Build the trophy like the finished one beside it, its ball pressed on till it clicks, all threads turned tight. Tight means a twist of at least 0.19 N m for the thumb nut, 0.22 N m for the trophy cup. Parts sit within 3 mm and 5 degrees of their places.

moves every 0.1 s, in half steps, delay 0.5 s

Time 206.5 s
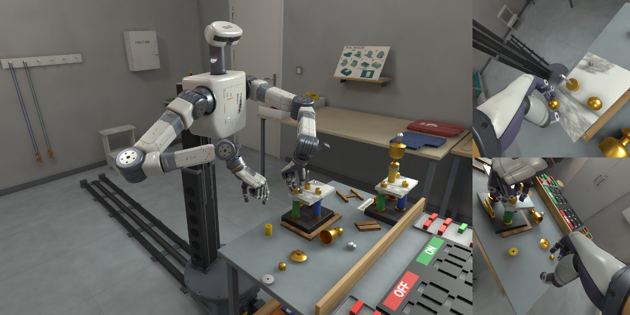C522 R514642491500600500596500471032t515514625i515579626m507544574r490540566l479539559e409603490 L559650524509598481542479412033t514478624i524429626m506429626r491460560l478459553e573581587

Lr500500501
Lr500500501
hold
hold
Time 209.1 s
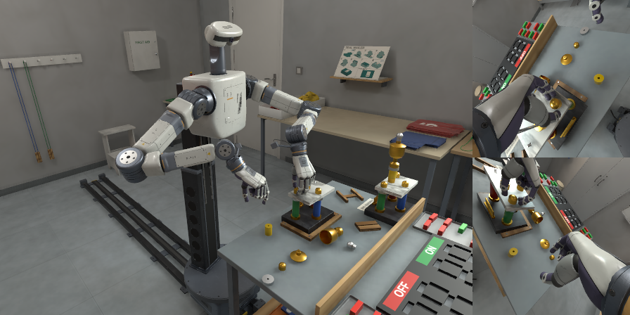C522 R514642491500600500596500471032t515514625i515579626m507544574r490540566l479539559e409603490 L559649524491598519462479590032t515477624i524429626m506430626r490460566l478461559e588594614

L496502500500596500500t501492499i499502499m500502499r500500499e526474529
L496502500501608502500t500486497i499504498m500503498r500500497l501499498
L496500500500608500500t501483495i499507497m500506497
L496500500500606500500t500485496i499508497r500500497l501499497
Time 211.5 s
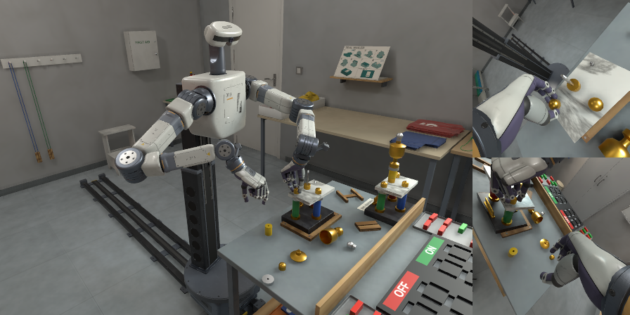C522 R514642491500600500596500471032t515514625i515579626m507544574r490540566l479539559e409603490 L558650524509598482542480411020t514472625i524437626m505438626r490458557l478458551e573585587

L500500500m501501500l500501503
L500498500498486501500i499500500r500500504
L499496498498446501500r500500502l500500502
L498496497500408500500e519512526
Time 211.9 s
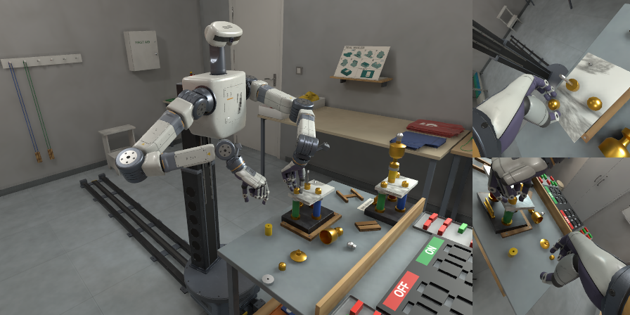C522 R514642491500600500596500471032t515514625i515579626m507544574r490540566l479539559e409603490 L559650524509598482541479411033t515478625i524430626m505429626r490459559l478459553e572585587

L497500495501392502500r500500501
L498500497499392503500l501500501
L498500497500390500500e536518551
L501500497500390500500l500500501
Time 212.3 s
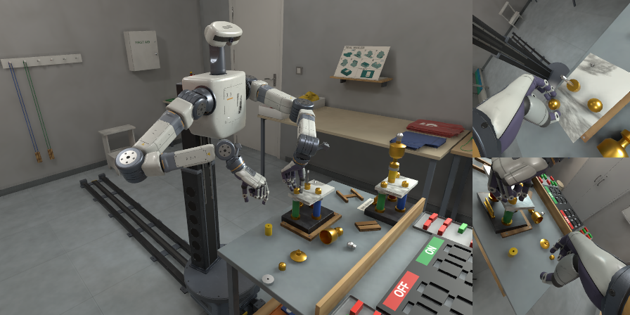C522 R514642491500600500596500471032t515514625i515579626m507544574r490540566l479539559e409603490 L559650524510598481544479413032t515477625i524430626m506429626r490460564l478461557e573585587

L500500496500390500500
L501500497500390500500e533506557
L501500497500390500500
L503500498498392501500
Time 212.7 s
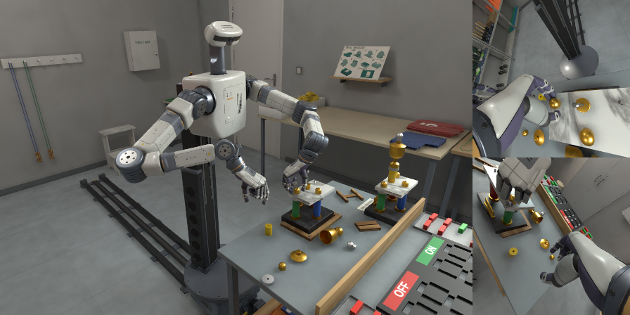C522 R514642491500600500596500471032t515514625i515579626m507544574r490540566l479539559e409603490 L559649524520598494594480473032t515477625i523430626m507429626r490460566l479461559e577589594

L502500499499394503500
L503500498501394502500
L503500498500396500500
L502500499500394500500
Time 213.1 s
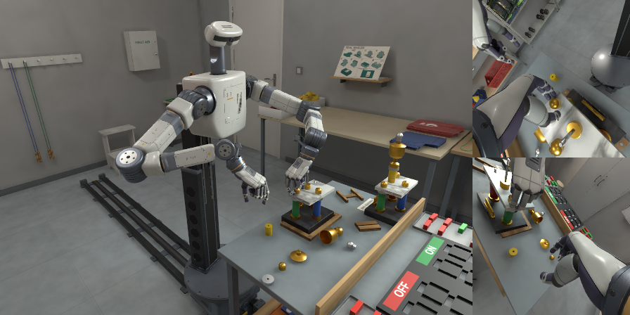C522 R514642491500600500596500471032t515514625i515579626m507544574r490540566l479539559e409603490 L559649523518598511584479550032t515477625i523430626m507429626r490460566l478461559e584591606

L503500501500394500500
L503500501500392500500t500494500i500506500m500506500
L504502500500388500500
L504502500500396500500i500506500m500506500
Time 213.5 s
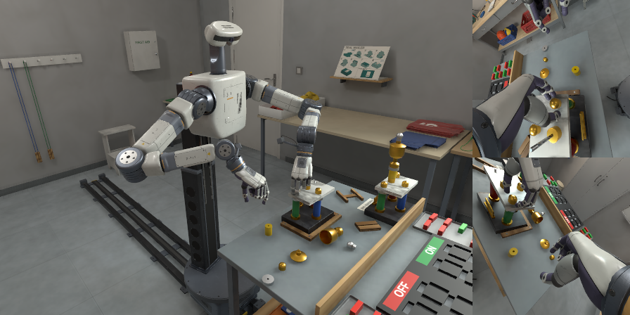C522 R514642491500600500596500471032t515514625i515579626m507544574r490540566l479539559e409603490 L559649523505598520525479594032t515477625i523430626m507429626r490460566l478461559e588591614

L501504502503434501500t500500499i500506500m500506500
L500504500503482501500t501500500i500506500m500506500
L499502498502540499500t501498499i500502499m500501499
L496502498500586500500t501491498i500503498m500501498r500500499l501500499e525478527
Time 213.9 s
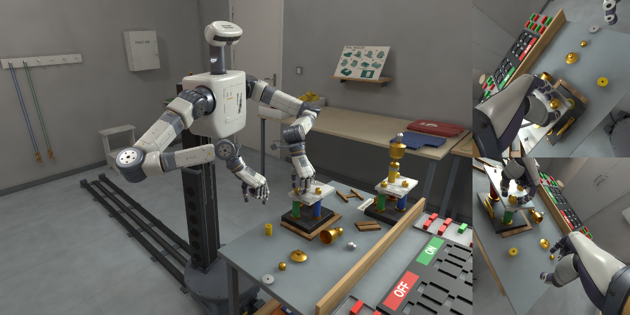C522 R514642491500600500596500471032t515514625i515579626m507544574r490540566l479539559e409603490 L559649524491598519460479589030t515476625i523431626m507430626r490460566l478461559e587595613

L495502499500606500500t501485496i499504498m500503498r500500497l501500497
L497500499500608500500t500483496i499506498m499506498
L498500501498606501500t500485496r500500497
L498500501498606501500r500500497l500500498
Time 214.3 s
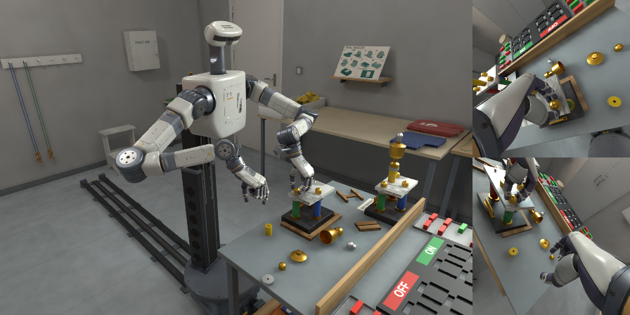C522 R514642491500600500596500471032t515514625i515579626m507544574r490540566l479539559e409603490 L559650523484598513426479564021t514474624i524438626m506438626r490460566l478461559e583599609

L498500501498604501500t499487496m500507497l500500498
L498502501500604500500r500500497l501499498
L498500501500606500500t498487497i499507498r500500497l501499498
L499500503500608500500
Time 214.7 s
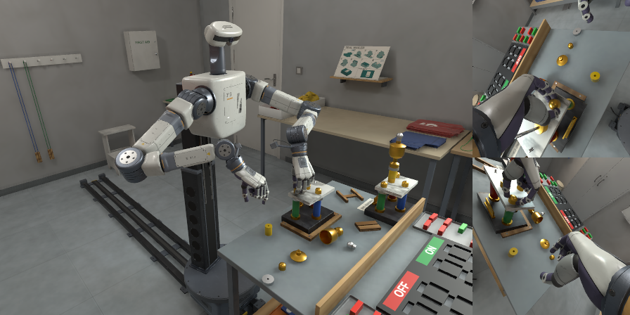C522 R514642491500600500596500471032t515514625i515579626m507544574r490540566l479539559e409603490 L558650524498598521489479597018t516471624i524438625m506437625r490460563l479461557e587594614

L501500502499610503500r500499497l500500498e477492451
L501500502501610502500
L502502503500612500500
L502502503500610500500t498488496r499499499l500499499
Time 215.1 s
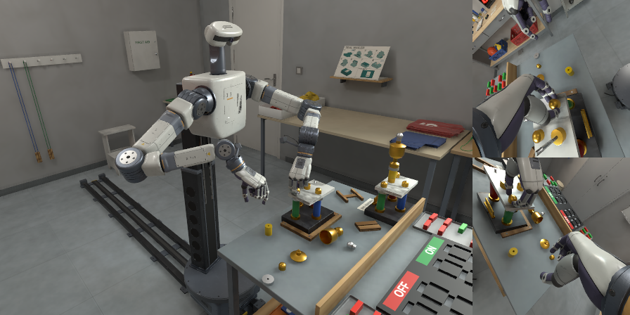C522 R514642491500600500596500471032t515514625i515579626m507544574r490540566l479539559e409603490 L558650524511598518551479583018t516470624i524438625m506437625r490460561l479460555e588592613

L502502503500610500500e465480442
L504502502500610500500
L504500502502608499500r500498499l500499499
L504500502502608499500t499490497i499506498m500507497r500499499
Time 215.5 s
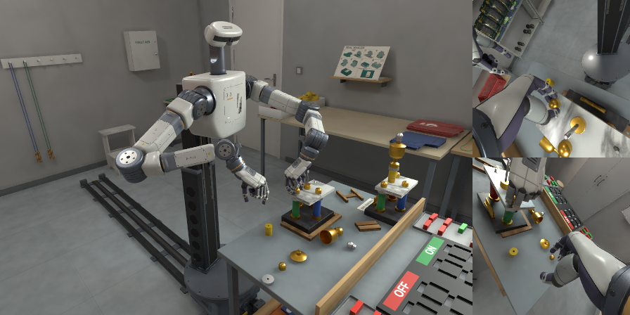C522 R514642491500600500596500471032t515514625i515579626m507544574r490540566l479539559e409603490 L558650524521598502597479511018t516470624i524437625m506437625r491459557l479460552e583591603

L503500501502576499500t500496499i500502499m500503499e483484478
L502500499502532499500t501500500i500499500m500499500r500501501l500501501
Lt500503500i500497500m500497500r500501501
Lt500505500i500495500m500495500
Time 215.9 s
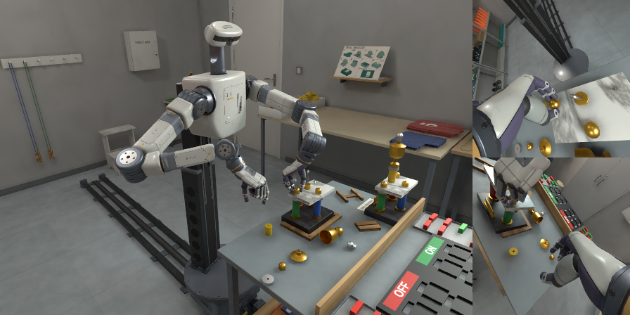C522 R514642491500600500596500471032t515514625i515579626m507544574r490540566l479539559e409603490 L559650524516598486576479438018t515470624i524438625m506437625r490459557l479459552e576587592

Lt500506500i500493500m500494500r500501502l501501502
Lt500504500i500495500r500501506l501501504
Lm500498500l500501503
hold
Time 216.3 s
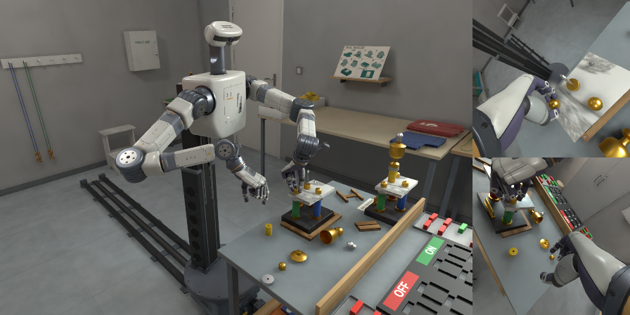C522 R514642491500600500596500471032t515514625i515579626m507544574r490540566l479539559e409603490 L559650524509598481542479412020t515471624i524436625m506436625r490458556l478458551e573585587

L500500500500498500500r500500502l501502503
L499498498500464500500r500500502
L497498499500422500500r500500502e517510518
L497498499501396502500r500500502l500500501
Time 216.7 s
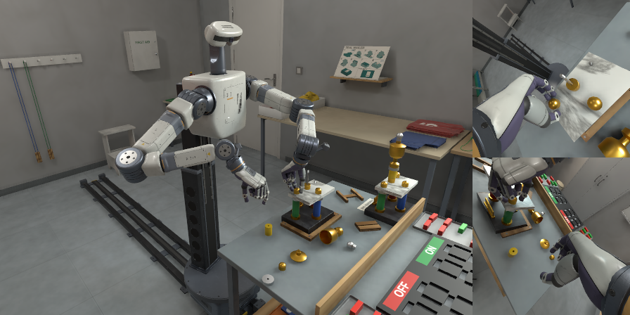C522 R514642491500600500596500471032t515514625i515579626m507544574r490540566l479539559e409603490 L559650524509598481542479412031t515477624i524430625m506430625r490459559l479460553e572585587

L499500498501392502500r500500502l500499501
L498500497500390500500e535518549
L498500497500390500500l500499501
L500500496500390500500
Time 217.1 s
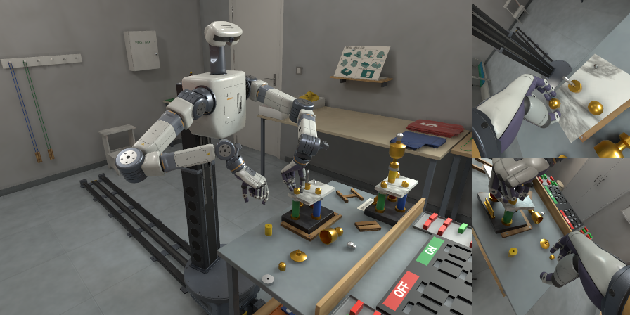C522 R514642491500600500596500471032t515514625i515579626m507544574r490540566l479539559e409603490 L559649524513598483558479421032t515477624i524430625m506429625r490460564l479462558e573585588

L502500496500392500500
L501500497500392500500e532502556
L502500499500390500500
L503500498500392500500
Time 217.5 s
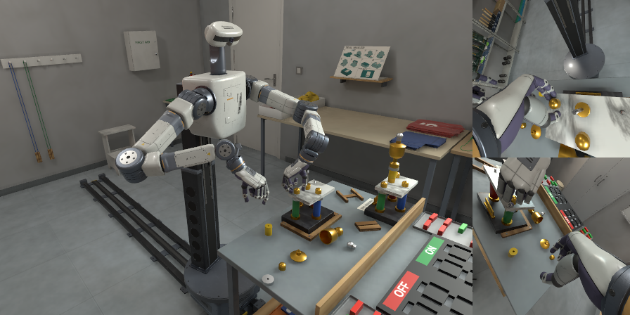C522 R514642491500600500596500471032t515514625i515579626m507544574r490540566l479539559e409603490 L558649524521598497597479486032t515477624i524430625m506429625r490460566l479461559e579589596

L503500498500396500500
L501500497498394501500
L502500499498396501500
L503500501501396502500
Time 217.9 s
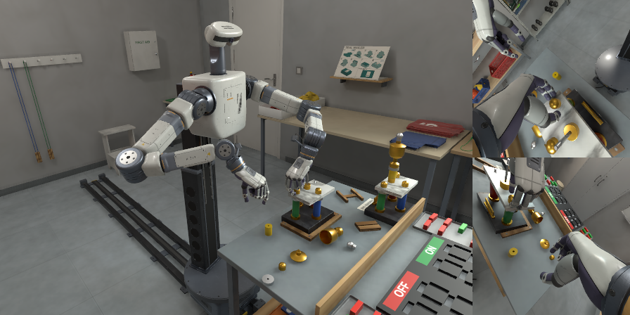C522 R514642491500600500596500471032t515514625i515579626m507544574r490540566l479539559e409603490 L559649524517598513578479559032t515477624i524430625m506429625r490460566l479461559e585591607

L504500500503392501500i500501500m500501500e488510484
L504502500502390499500t500496500i500504500m500505500
L503502501502390499500
L501502502500418500500i500505500m500505500
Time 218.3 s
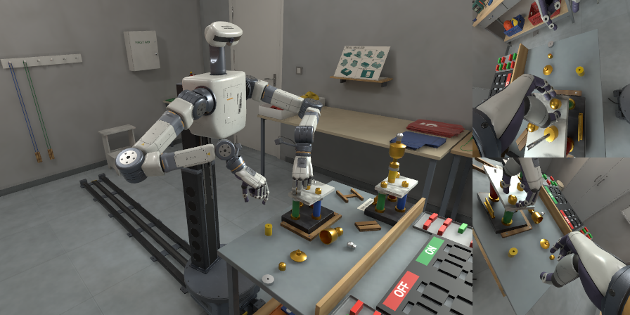C522 R514642491500600500596500471032t515514625i515579626m507544574r490540566l479539559e409603490 L559649523505598520523479595032t515477624i524430625m506429625r490460566l479461559e589591614

L500502500500462500500t500497500i500505500m500505500
L500502500502518499500t500497500i500505500m500505500e506490503
L499502498502570499500t500499500i500505500m500505500
L497502499500600500500t500498499i499501499m500501499
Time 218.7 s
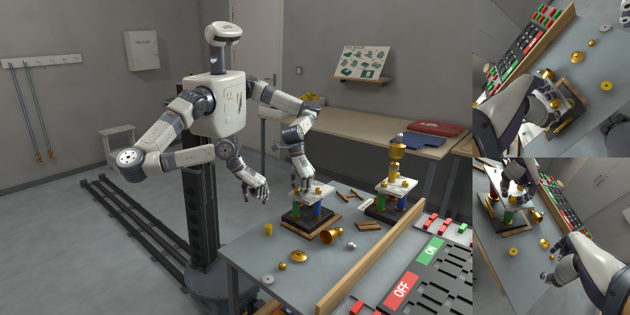C522 R514642491500600500596500471032t515514625i515579626m507544574r490540566l479539559e409603490 L559649524487598517442479578028t515476624i524432625m506432625r490460566l479461559e587594612

L496502500498610501500t500492498i499503499m500503498r500500498l500500499e522476527
L494500501498610501500t500487497i498505498m500505497r500500497l500500497
L494500501498606501500t500487497i499507498l501500497
L496500500500604500500m500507497r500500497
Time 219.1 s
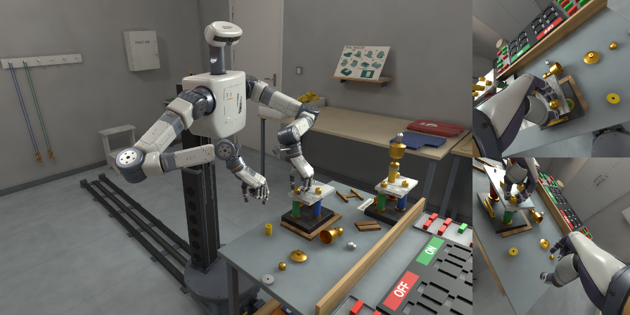C522 R514642491500600500596500471032t515514625i515579626m507544574r490540566l479539559e409603490 L559650524484598514427479565021t515473624i524436625m506437626r490460566l479461559e585596609

L497500502500602500500t500489497r500500497l501499498
L495500503498604501500l500500498
L496500505498606501500r500500497l500500498
L498500504500610500500r500500497l500500498
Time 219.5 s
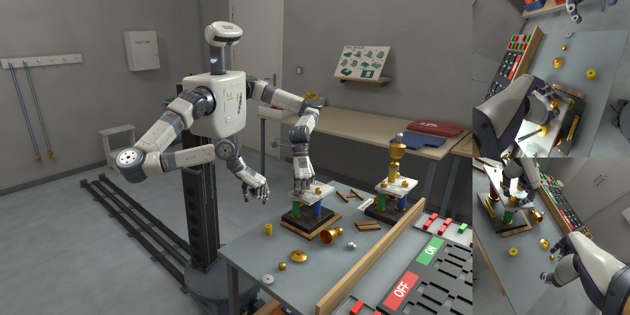C522 R514642491500600500596500471032t515514625i515579626m507544574r490540566l479539559e409603490 L559650524500598521502479598019t516471624i524436625m506437625r490460564l479461557e589591614

L499500505500612500500
L499500505500612500500t501492498m500506497r500499497l500499498e468488444
L501500506500610500500l500499498
L501500506500610500500t501494498i499505498m500505498
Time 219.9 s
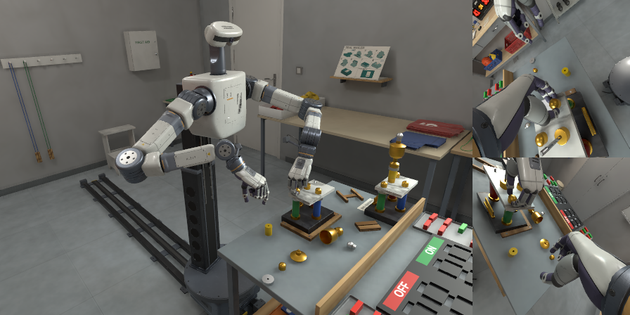C522 R514642491500600500596500471032t515514625i515579626m507544574r490540566l479539559e409603490 L559650523514598515568479570019t515471624i524437625m506437625r490460561l479460555e588590611

L503500505500608500500r499499499l500499499e465480451
L505500504499610498500i499505499
L506498503499610498500t501492498i499504499r499498499
L506498503500590500500t501496499i499502499m500502499r500499500
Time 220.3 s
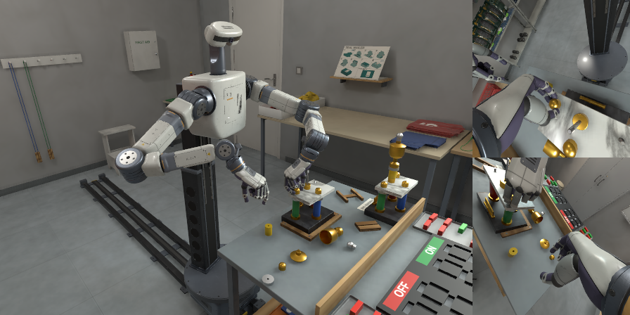C522 R514642491500600500596500471032t515514625i515579626m507544574r490540566l479539559e409603490 L558650524520598502598480509019t515471624i524437625m506437625r490460558l479460553e582590601

L504500502500548500500t499500500i500501500m500501500r501501500
Lt500502500i500498500m500498500
Lt500504500i500496500m500496500r500501500
Lt500504500
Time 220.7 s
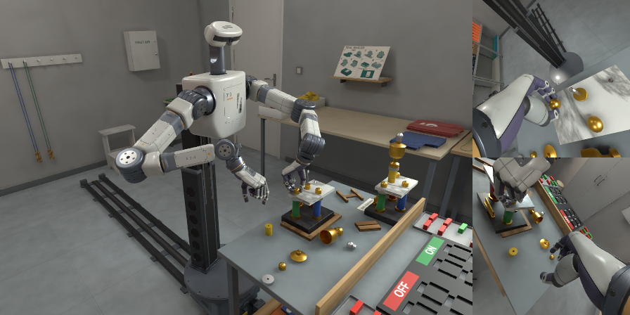C522 R514642491500600500596500471032t515514625i515579626m507544574r490540566l479539559e409603490 L558650524514598485567479429019t515471623i524437625m506437625r490458556l478459551e575586590

hold
Lt500501500i500498500m500496500r500500503l501502502
Li500498500r500501503l501503503
Lt501500501m501497500r500501507l500502505
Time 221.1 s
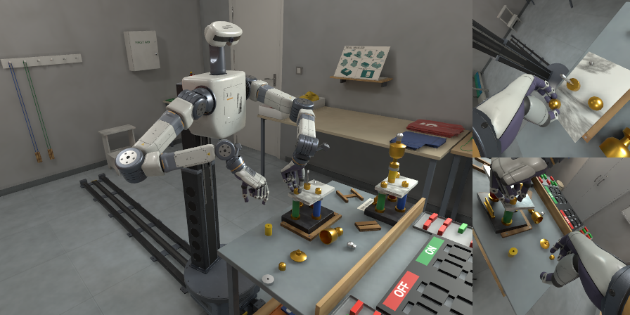C522 R514642491500600500596500471032t515514625i515579626m507544574r490540566l479539559e409603490 L558650524508598481542479411022t514473624i524436625m505436625r491459556l478459551e573585587

L499498498500480500500e503496501
L498496497500438500500i500499500l500500503
L498496497500404500500r500500502
L498500497501392502500t500501500r500500502l501500502e528518537
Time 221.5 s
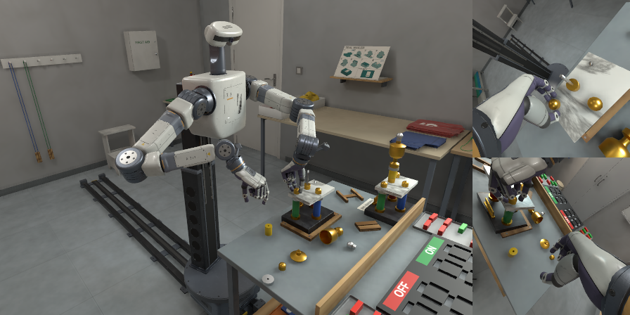C522 R514642491500600500596500471032t515514625i515579626m507544574r490540566l479539559e409603490 L559650524509598481542479412029t514476624i524432625m505432625r490459558l479460552e573585587

L499500498500392500500
L499500498500390500500l500500502
L500500496500390500500e536514555
L500500496500390500500r500500501
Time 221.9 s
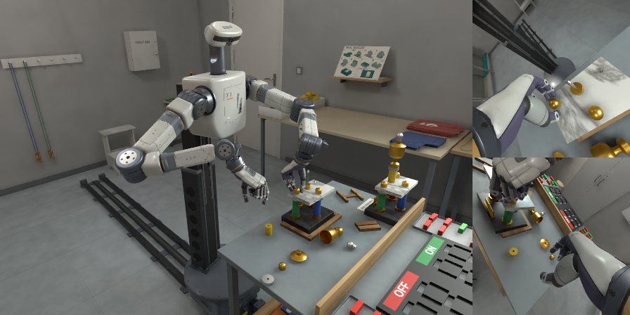C522 R514642491500600500596500471032t515514625i515579626m507544574r490540566l479539559e409603490 L559649524514598485566479428031t515476624i524430625m506430625r490460564l478461557e574585588

L502498496500392500500
L502500496498392501500e530498552
L502500496498390501500
L502500499500394500500e516506537
